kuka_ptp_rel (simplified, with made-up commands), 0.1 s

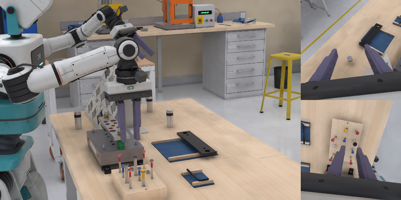R joints 96 61 -80 76 -91 106 -94, 500 -445 187, 0 -1 -100, -94 -34 0, 30. L joints 93 61 -65 114 81 -69 -153, 555 192 322, 67 -37 -64, -48 -88 0, 72. Torso joints 376. Base. Camera 557 -1681 636, 0 96 -27, 100 -1 -3

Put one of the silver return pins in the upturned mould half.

R: PTP_REL {A1 -1.43, A2 -0.92, A3 -0.23, A4 1.07, A5 0.00, A6 -1.60, A7 2.57}
